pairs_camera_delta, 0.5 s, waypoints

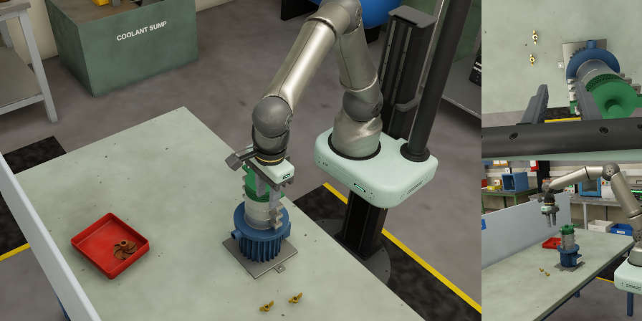R 59 81 1144, 0 75 67, -59 -54 60, 36. Base. Camera 1117, 1 -75 -66

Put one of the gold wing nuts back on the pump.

position x=+4 y=+159 z=+26 rotation rx=-0.1 ry=+1.4 rz=+1.6 | base forward=+0 left=+0 turn_left=+0.0
